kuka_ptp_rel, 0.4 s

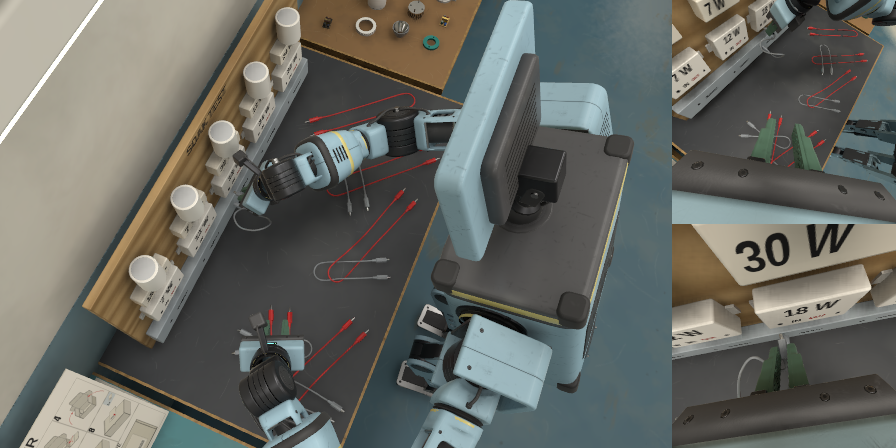R joints 81 -3 -57 73 22 -92 54, 622 36 161, 54 0 -84, 1 -100 1, 11. L joints 113 88 -84 124 116 -64 -33, 405 309 291, 27 -58 -77, -91 -41 -1, 24. Torso joints 460. Base. Camera 219 489 1446, 13 -34 -93, -92 -39 1

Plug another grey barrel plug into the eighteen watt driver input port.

R: PTP_REL {A1 1.20, A2 -1.00, A3 0.92, A4 -4.27, A5 0.07, A6 2.14, A7 -0.80}
R: GRIP(0.0)
